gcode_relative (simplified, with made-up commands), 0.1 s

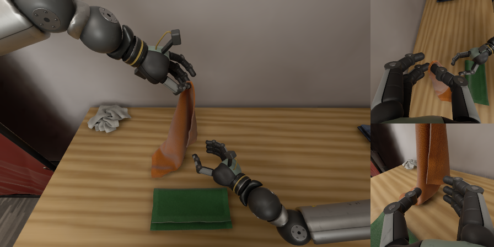R 437 -63 938, 77 59 -22, 61 -79 0, 45, tips 0 -32 145, 23 30 147, 0 31 146, -23 31 147. L 523 -2 1167, 25 -69 -68, -96 -9 -26, 0, tips 0 5 142, 23 -24 147, 0 -11 148, -23 -24 147. Base. Head 0 49. Camera 133 0 1444, 66 0 -75, 0 -100 0

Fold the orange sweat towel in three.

T1 G91 G1 X1.8 Y9.4 Z-1.9 A0.0 B-0.1 C-0.4 S44.9
T2 G91 G1 X0.0 Y0.0 Z0.0 A0.0 B0.0 C0.0 S0.5
